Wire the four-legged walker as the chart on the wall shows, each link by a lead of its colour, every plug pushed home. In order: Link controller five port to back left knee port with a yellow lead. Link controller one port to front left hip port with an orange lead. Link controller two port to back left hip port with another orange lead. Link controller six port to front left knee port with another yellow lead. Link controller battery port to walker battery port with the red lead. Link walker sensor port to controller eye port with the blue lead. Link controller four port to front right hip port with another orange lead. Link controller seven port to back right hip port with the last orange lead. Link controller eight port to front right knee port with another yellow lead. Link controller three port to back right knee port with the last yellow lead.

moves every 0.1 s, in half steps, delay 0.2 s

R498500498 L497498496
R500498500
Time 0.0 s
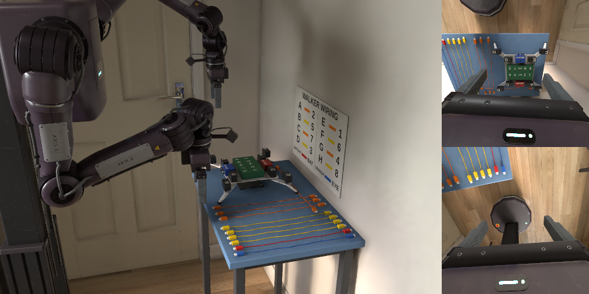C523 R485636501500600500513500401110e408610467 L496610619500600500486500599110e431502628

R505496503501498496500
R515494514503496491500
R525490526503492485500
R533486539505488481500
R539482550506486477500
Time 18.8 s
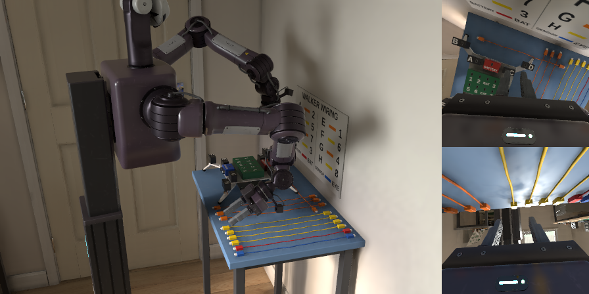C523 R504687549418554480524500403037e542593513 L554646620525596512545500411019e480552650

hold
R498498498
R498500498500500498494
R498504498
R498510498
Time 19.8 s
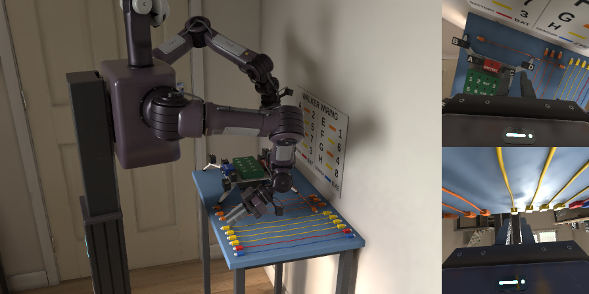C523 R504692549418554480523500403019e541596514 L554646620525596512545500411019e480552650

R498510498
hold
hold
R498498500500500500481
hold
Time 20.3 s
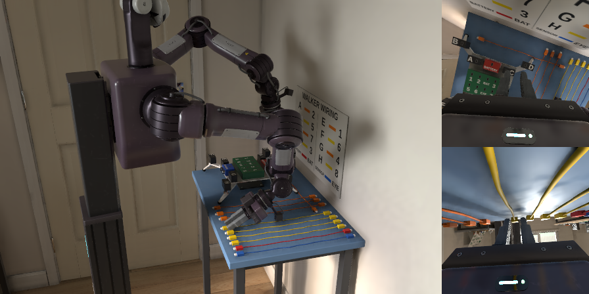C523 R503695549418554480523500403019e541598515 L554646620525596512545500411019e480552650

hold
hold
hold
hold
R498496498
R498484498
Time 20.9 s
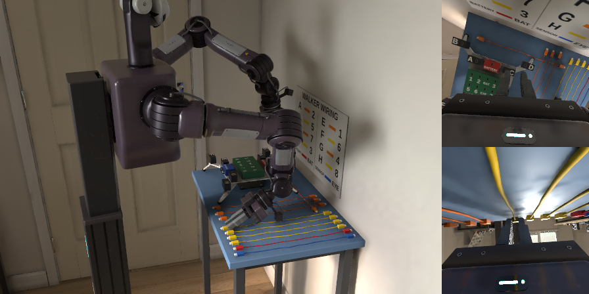C523 R504695549418554480523500403012e541598515 L554646620525596512545500411019e480552650

R500470498502500498500
R505454493503498491500
R510448488503494485500
R514462485506488479500e504450475
R520480484507486472500e505452481
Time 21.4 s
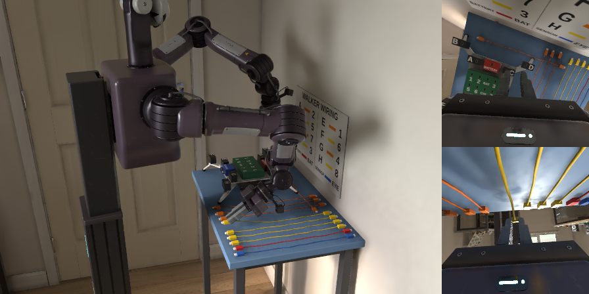C523 R505686548423560480525500403012e542590508 L554646620525596512545500411019e480552650

R522490486511486470500
R524492486513486469500
R524494484513484469500
R522494484513484467500 L499500496
R522492484513486469500e495484460 L509506482503502493500
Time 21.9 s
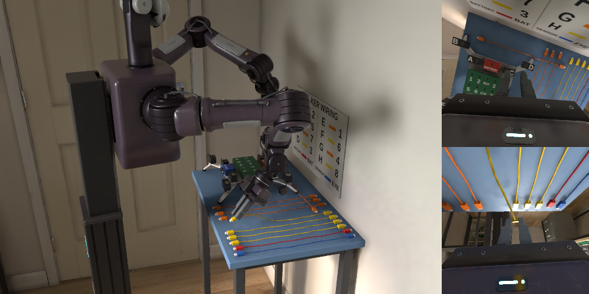C523 R512682543446581478539501408012e542579499 L554646620525596512545500411019e480552650

R524492484515486471500e492490457 L522512464506506489503
R523494482515482471500e491486463 L535520445509508482500
R523494482516480473500 L547526431510510478500
R523496482516480475500 L550530426510510476500
R524496484516478475500 L550528428512510474500
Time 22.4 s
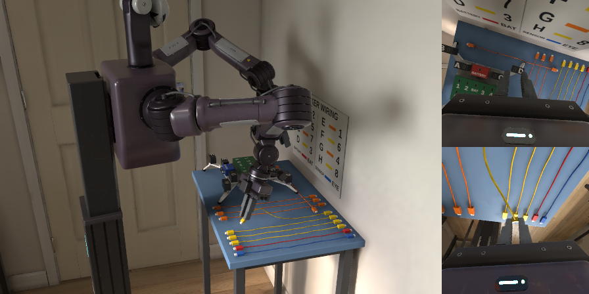C523 R518681539474595484553500415012e540574488 L562651608537592516540500408022e487555642

R522496484516478477500e484506446 L548528429510510474500
R522496484517476481500e479518439 L548530429510512474500
R522496484517474483500e474516433 L549532430510512474503
R524496484517474483500e467522427 L545534433508510474500e529570456
R522498486517472483500e458528422 L541542442506508475500e528596475
